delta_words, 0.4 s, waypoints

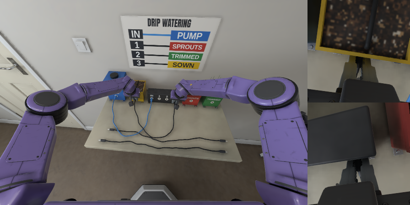R 146 590 529, -6 92 38, 99 10 -9, 13. L -130 589 553, 7 93 37, 99 -3 -10, 13. Base. Head 0 49. Camera 643, 0 75 66, 100 0 0

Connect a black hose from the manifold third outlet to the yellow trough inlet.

R up 2 tipaway 0 open 13 L near 2 tipaway 0 open 13 B500500500 E500500
